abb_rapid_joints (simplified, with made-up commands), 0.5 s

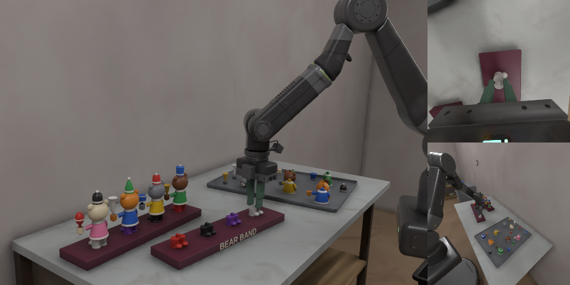R joints -24 47 87 0 46 135, 550 142 61, 0 0 -100, -93 37 0, 20. Torso joints 441. Base. Camera 254 1192 458, 37 -91 -21, -93 -38 2
MoveAbsJ [-23.5,47.0,87.0,-0.1,45.9,135.5], v10, fine, tool0;
g_MoveTo 19.9;
Set_torso [441.1];
Set_base [0.0,0.0,0.0];

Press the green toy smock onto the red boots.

MoveAbsJ [-23.0,44.7,87.5,-0.1,47.9,136.0], v30, fine, tool0;
Set_base [-0.1,-0.1,0.0];
